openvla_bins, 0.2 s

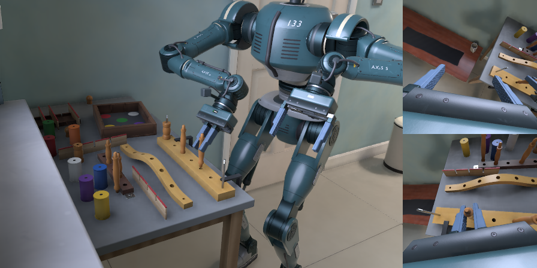R -4 35 1113, -52 84 -17, -71 -31 63, 15. L 228 11 943, -47 88 -11, -72 -31 62, 110. Base. Camera 586, 5 -91 -41

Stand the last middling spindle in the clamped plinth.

128 133 130 128 128 128 1 128 128 128 128 128 128 255 128 128 128
